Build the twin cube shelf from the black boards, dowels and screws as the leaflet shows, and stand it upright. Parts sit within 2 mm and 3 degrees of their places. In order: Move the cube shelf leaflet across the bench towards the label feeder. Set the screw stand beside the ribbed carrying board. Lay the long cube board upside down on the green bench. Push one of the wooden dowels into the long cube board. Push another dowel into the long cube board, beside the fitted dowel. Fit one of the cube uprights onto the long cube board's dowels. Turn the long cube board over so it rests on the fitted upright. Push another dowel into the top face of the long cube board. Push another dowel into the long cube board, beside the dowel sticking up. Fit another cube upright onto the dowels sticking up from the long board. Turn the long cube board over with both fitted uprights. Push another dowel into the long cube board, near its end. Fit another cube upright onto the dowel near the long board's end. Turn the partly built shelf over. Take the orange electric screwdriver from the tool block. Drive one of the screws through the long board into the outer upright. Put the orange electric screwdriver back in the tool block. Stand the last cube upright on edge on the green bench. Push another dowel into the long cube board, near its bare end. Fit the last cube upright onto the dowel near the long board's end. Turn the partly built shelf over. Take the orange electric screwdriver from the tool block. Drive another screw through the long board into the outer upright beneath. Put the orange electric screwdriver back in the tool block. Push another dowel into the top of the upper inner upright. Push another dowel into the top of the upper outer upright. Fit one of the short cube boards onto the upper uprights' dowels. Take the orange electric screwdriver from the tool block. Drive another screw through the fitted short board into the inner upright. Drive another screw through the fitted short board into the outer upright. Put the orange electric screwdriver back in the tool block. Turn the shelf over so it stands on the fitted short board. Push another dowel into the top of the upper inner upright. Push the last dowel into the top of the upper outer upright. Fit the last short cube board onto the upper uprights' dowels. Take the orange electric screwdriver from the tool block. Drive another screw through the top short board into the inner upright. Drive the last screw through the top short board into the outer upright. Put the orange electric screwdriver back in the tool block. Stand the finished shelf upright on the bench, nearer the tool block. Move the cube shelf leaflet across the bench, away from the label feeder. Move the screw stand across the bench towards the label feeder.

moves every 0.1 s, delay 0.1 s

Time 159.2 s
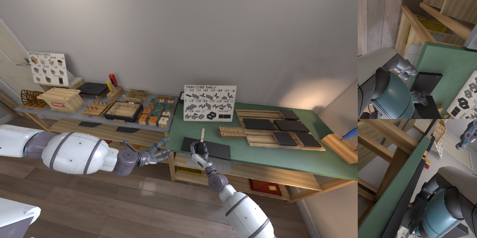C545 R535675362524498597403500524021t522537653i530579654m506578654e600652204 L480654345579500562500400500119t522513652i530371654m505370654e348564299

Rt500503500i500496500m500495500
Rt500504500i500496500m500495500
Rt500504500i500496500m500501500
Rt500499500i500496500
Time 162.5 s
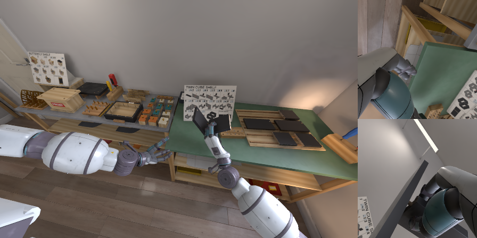C545 R547627359524498597439422514009t523543653i529572654m506571654e619641209 L480654345579500562500400500119t522513652i530371654m505370654e348564299

R509498498505500518500
R508500498505500518500
R508502497505501518500
R508504498505501518500e488508502
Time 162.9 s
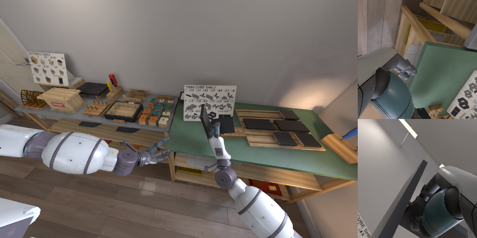C545 R550627358523498597461408507009t522543653i529572654m506571655e616643209 L480653345579500562500400500119t522513652i530371654m505370654e348564299

R507505498505501518500e487508503
R507505499505500519500
R506506498505500519500
R506506498505501518500
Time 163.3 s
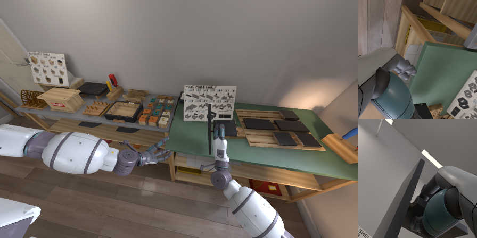C545 R554629357524498597487401501009t521543653i529571654m506572655e611646210 L480654345579500562500400500119t522513652i530371654m505370654e348564299

R506506498505501518500
R505507499504500519500
R505508499504500519500
R504508499505501519500e481510502
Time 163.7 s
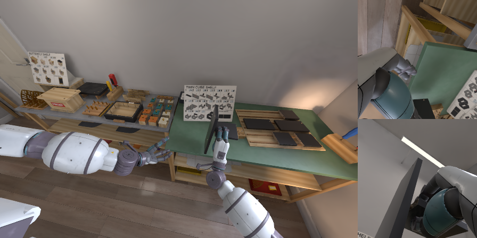C545 R556632356524498597513401495009t520542653i529571654m506573655e604650209 L481654345579500562500400500119t522513652i530371654m505370654e348564299

R504508499505501519500
R503509499504500519500i500482492m501485493
R502509499504500518500
R501509499504501518500
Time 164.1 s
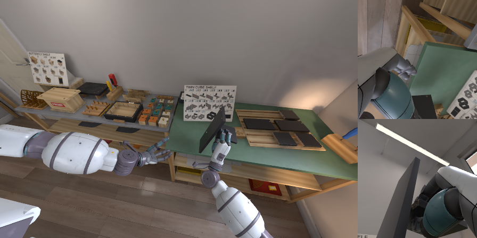C545 R558636356524498597538408489009t519542653i529570654m506573655e596654210 L480654345579500562500400500119t522513652i530371654m505370654e348564299

R501509499505501519500
R500510500505500519500e478508502
R499510500504500519500e479507503
R499510501504501519500t507534486e478507502
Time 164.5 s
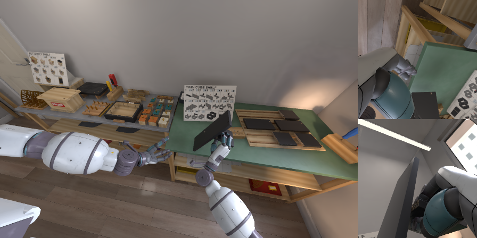C545 R559641356525498597560422483009t519542653i529570654m506574655e588657210 L481654345579500562500400500119t522513652i530371654m505370654e348564299

R499511500504501519500e477507501
R498512500505500519500
R497512500505500519500
R496512501504500519500
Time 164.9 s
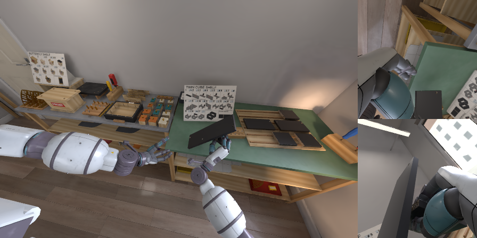C545 R558646356525498597579442479009t518542653i529570654m506574655e579660211 L480654345579500562500400500119t522513652i530371654m505370654e348564299

R496513500504500519500
R496513500504501519500t508534486e480504502
R495513500504501519500e489502506
R494513502504500519500e496500510
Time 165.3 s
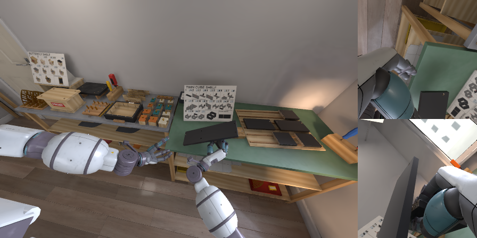C545 R556652356526499597592469475009t519542653i529570654m506574655e570662212 L481654345579500562500400500119t522513652i530371654m505370654e348564299

R494514502504500519500e493501507
R494512502504500518500t509534486i500483493m500483492
R494511501503500515500
R496507500502500511500e494501502
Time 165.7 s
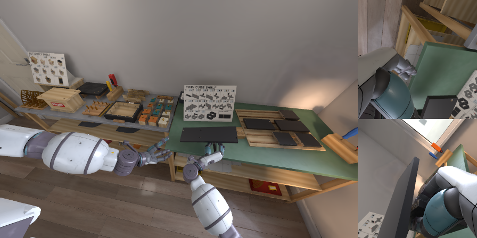C545 R554658357525500597597493475009t519543653i529570654m505574655e566663213 L481654345579500562500400500119t522513652i530371654m505370654e348564299

R498504500502500507500e502499504
R499501500501500504500e504499504
hold
hold
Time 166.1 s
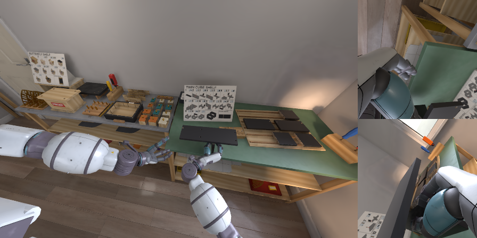C545 R553659357525500597597500475009t519542653i529571654m505573655e566662215 L480654345579500562500400500119t522513652i530372654m505370654e348564299

hold
hold
hold
Rt510534486m502485493
hold
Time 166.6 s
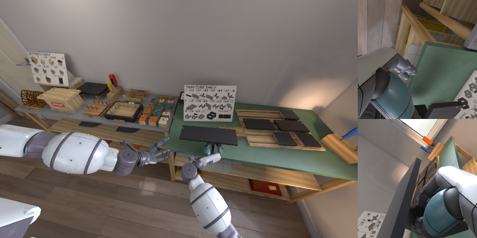C545 R553659357525500597597500475009t520542653i529571654m505573655e566662215 L480654345579500562500400500119t522513652i530371654m505370654e348564299

hold
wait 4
R499501500501500501500
R498503500501501502500
R497506501500501503500
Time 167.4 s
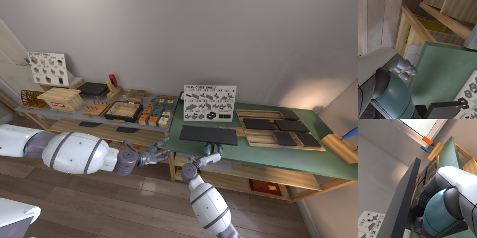C545 R553660357525500597597500475009t520542653i529571654m506573655e566663215 L480654345579500562500400500119t522513652i530371654m505370654e348564299

R497508501500501503500m501484492
R498509501500501503500
R499509500
R499508500
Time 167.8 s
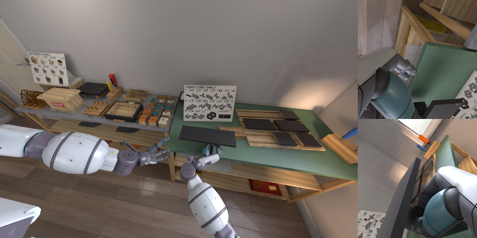C545 R552664358527501596596504473009t520542653i529571654m506573655e563663215 L481654345579500562500400500119t522513652i530371654m505370654e348564299

R500507500
R500504500
R500503500
hold
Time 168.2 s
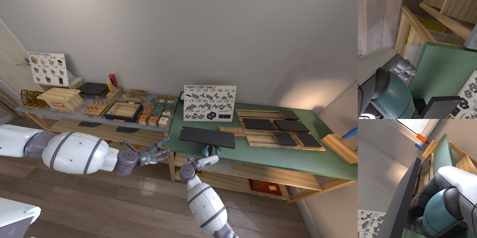C545 R552666358527501596596504473009t521542653i529571654m506573655e563663215 L481654345579500562500400500119t522513652i530371654m505370654e348564299

hold
R500502499500500501500
hold
Rt510534485
hold
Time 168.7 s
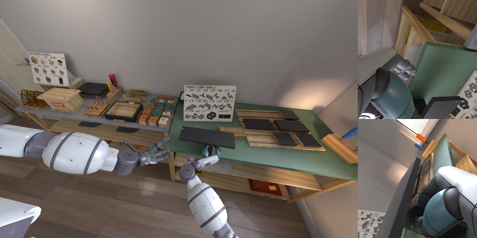C545 R552666358527501596596504473009t521542653i529571654m507573655e563663216 L481654345579500562500400500119t522513652i530371654m505370654e348564299

R499501500
hold
hold
hold
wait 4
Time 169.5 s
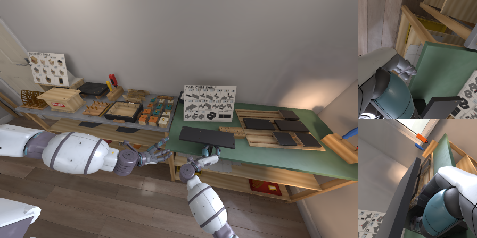C545 R552666358527501596596504473009t522543653i529571654m507573655e563663216 L481654345579500562500400500119t522513652i530371654m505370654e348564299

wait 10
L504501504t500491502i500503501m500503500
L509503510500501499500t500487502i500507501m500506500
L517507519499501498500t500485501i500510500m500509500
L524509526499501497500t499487500i500509499m500511500
L530509531499500497500t499489500m500511500
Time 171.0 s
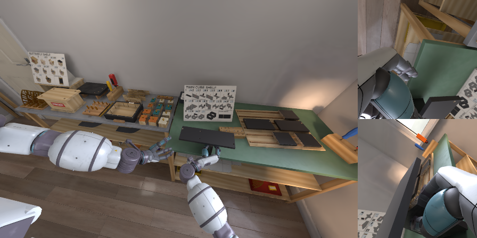C545 R552666358527501596596504473009t522543653i529571654m507573655e563663216 L485655351579498561498400500099t522499653i530382656m506377654e354567306

L532508532499500497500t500490500i500504499m500511500
L533505529t500489500i500507500m500511500
L531502526500500499500t500489500i500510500m500511500
R500501500 L528499522t500489500i500511500m500511500
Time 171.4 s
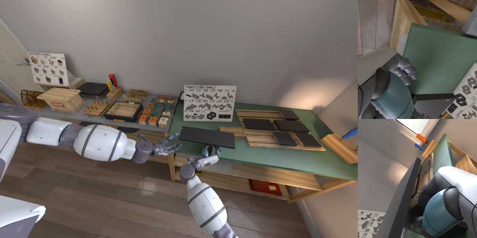C545 R552666358527501596596504473009t522543653i529571654m507573655e562663215 L499658363580496560494400501076t521487653i530389654m506391654e366571316

L524499519t500491500i500511500m500511500
L518499514t500492500i500511500m500512500
L512499510t500493500i500511500m500512500
L506500505t500499500i500511500m500505500
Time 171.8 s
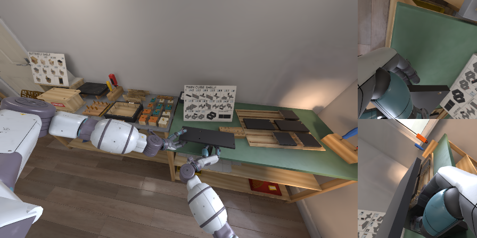C545 R552666358527501596596504473009t522543653i529571654m507573655e562663215 L507658370580495560493400501054t521477653i530401654m506404654e372572322

L502500503t500499500i500505500m500504500
Rt510533486m500483492 Lt500498500i500504500m500503500
Lt500496500m500502500
Lt501483496i500510498m500506498
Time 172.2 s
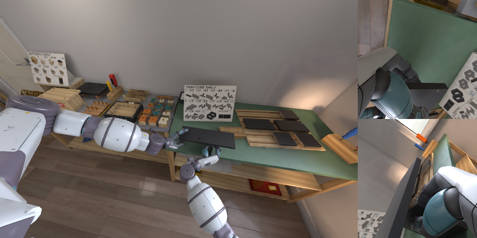C545 R552666358527501596596504473009t522543653i529571654m507573655e563663216 L509658371579495561494400501043t521474653i530410654m506411654e374571323

Lt500499500i500502500m500501500
hold
Lm500498501
L500501500
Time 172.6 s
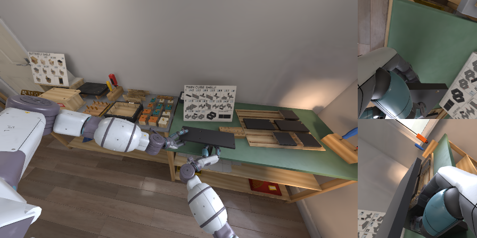C545 R552666358527501596596504473009t522543653i529571654m506573655e563663216 L509658371579496561494400501033t521468653i530415654m506414654e374571323

Li500499500
L501501500
hold
hold
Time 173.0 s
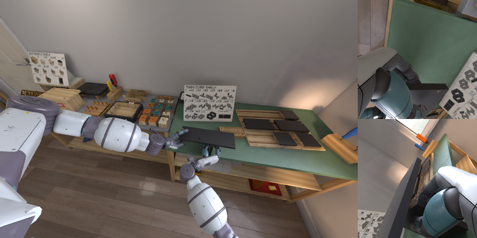C545 R552666358527501596596504473009t522543653i529571654m506573655e563663216 L509658371579496561494400501038t521471653i530413654m506413654e374572323

hold
Lt500496500i500503500m500503500
Lt500494500i500504500m500505500
Li500504500
Lt500495500i500504500m500505500
Lt500496500i500504500m500505500
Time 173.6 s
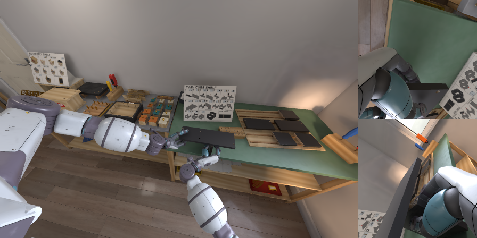C545 R552666358527501596596504473009t522543653i529571654m506573655e563663216 L509658371579496561494400501029t521466653i530416654m506417654e374572323

Lt500496500i500504500m500505500
Lt500496500i500504500m500505500
Lt500496500i500504500m500505500
Lt500498500i500504500m500505500
